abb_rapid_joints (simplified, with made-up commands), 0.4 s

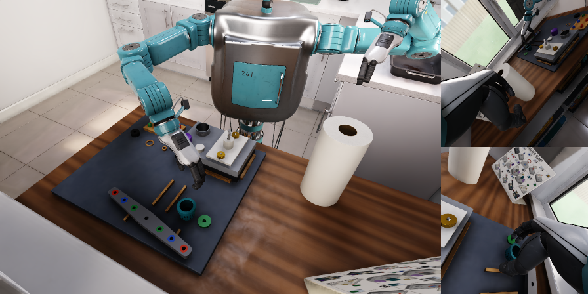R joints 92 37 -80 75 91 -59 -12, 621 -164 113, 0 0 -100, 68 73 0, 59, tips 15 10 124, 24 84 125, 6 84 126. L joints 125 89 -75 134 109 -85 22, 330 298 281, 0 0 -100, -87 50 0, 12, tips 17 -27 106, 18 -66 108, 7 -43 74. Torso joints 306. Base. Camera 1066 -28 650, -72 -9 -68, -14 99 2
T_ROB_R: MoveAbsJ [91.9,36.6,-80.3,74.6,91.3,-58.8,-11.5], v10, fine, tool0;
T_ROB_R: g_MoveTo 59.4;
T_ROB_R: Set_thumb [14.8,9.6,124.3];
T_ROB_R: Set_index [24.0,84.2,125.4];
T_ROB_R: Set_middle [6.4,83.9,125.6];
T_ROB_L: MoveAbsJ [125.4,88.8,-74.9,134.5,109.2,-84.9,21.6], v10, fine, tool0;
T_ROB_L: g_MoveTo 12.5;
T_ROB_L: Set_thumb [17.4,-27.3,106.3];
T_ROB_L: Set_index [17.5,-66.1,108.1];
T_ROB_L: Set_middle [6.6,-43.4,74.1];
Set_torso [306.3];
Set_base [0.0,0.0,0.0];

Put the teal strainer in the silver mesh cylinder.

T_ROB_R: MoveAbsJ [90.2,23.7,-78.1,49.4,92.6,-57.8,-23.1], v300, fine, tool0;
T_ROB_R: g_MoveTo 59.3;
T_ROB_R: Set_thumb [14.8,9.5,124.3];
T_ROB_R: Set_index [24.0,84.4,125.4];
T_ROB_R: Set_middle [6.4,84.1,125.6];
T_ROB_L: MoveAbsJ [125.4,88.8,-74.8,134.5,109.3,-84.9,21.7], v10, fine, tool0;
T_ROB_L: g_MoveTo 12.8;
T_ROB_L: Set_thumb [17.4,-27.0,106.8];
T_ROB_L: Set_index [18.1,-66.1,108.1];
T_ROB_L: Set_middle [6.6,-43.6,73.6];
